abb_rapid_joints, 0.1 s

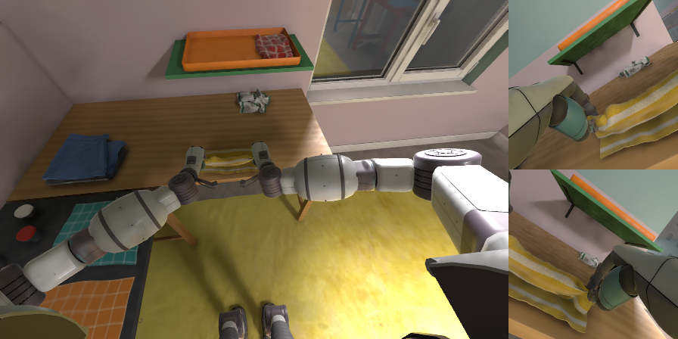R joints 64 40 -99 109 -21 -71 104, 663 -75 73, 53 1 -85, 85 1 53, 0, tips 21 53 151, 30 70 154, 6 66 153. L joints 32 45 -57 110 -25 -54 82, 667 173 72, 53 0 -85, -85 -1 -53, 0, tips 20 -53 151, 29 -70 155, 7 -62 151. Torso joints 558. Base. Head -6 54. Camera 114 -7 748, 58 -6 -81, -10 -100 0
T_ROB_R: MoveAbsJ [64.1,40.2,-98.5,108.6,-20.7,-70.8,103.7], vmax, fine, tool0;
T_ROB_R: g_MoveTo 0.0;
T_ROB_R: Set_thumb [21.3,52.9,151.3];
T_ROB_R: Set_index [29.8,69.5,154.5];
T_ROB_R: Set_middle [6.2,65.5,152.5];
T_ROB_L: MoveAbsJ [32.0,45.0,-57.2,109.7,-25.5,-54.1,82.1], vmax, fine, tool0;
T_ROB_L: g_MoveTo 0.0;
T_ROB_L: Set_thumb [20.0,-53.5,151.0];
T_ROB_L: Set_index [29.1,-70.4,154.7];
T_ROB_L: Set_middle [6.5,-61.6,151.1];
Set_torso [558.4];
Set_base [0.0,0.0,0.0];
Set_head [-5.7,54.5];

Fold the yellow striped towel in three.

T_ROB_R: MoveAbsJ [62.6,40.0,-99.2,108.2,-24.1,-71.6,105.4], vmax, fine, tool0;
T_ROB_R: Set_thumb [24.4,76.4,141.0];
T_ROB_R: Set_index [29.4,51.2,147.1];
T_ROB_R: Set_middle [6.7,59.7,149.5];
T_ROB_L: MoveAbsJ [30.0,44.7,-57.0,109.2,-29.6,-53.6,84.1], vmax, fine, tool0;
T_ROB_L: Set_thumb [24.6,-76.8,140.3];
T_ROB_L: Set_index [29.0,-49.8,146.3];
T_ROB_L: Set_middle [6.7,-59.4,150.0];
Set_head [-5.6,54.5];
